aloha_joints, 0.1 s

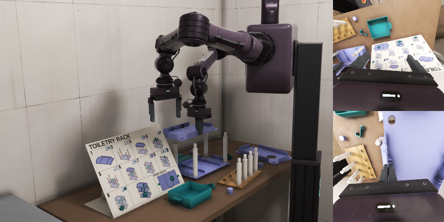R joints 86 20 -109 107 -71 -9 -75, 376 -38 213, 0 1 -100, 94 -34 -1, 2. L joints 122 60 -123 119 -78 11 109, 414 274 353, 0 0 -100, 59 81 0, 110. Torso joints 874. Base. Camera -183 1642 685, 39 -90 -20, -92 -39 -3
[2.122, 1.051, -2.151, 2.081, -1.365, 0.184, 1.911, 1.00, 1.507, 0.354, -1.903, 1.864, -1.239, -0.158, -1.302, 0.02, 0.874, 0.000, 0.000, 0.000]

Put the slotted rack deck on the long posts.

[2.123, 1.052, -2.151, 2.082, -1.365, 0.184, 1.911, 1.00, 1.507, 0.359, -1.905, 1.884, -1.242, -0.171, -1.287, 0.00, 0.874, 0.000, 0.000, 0.001]
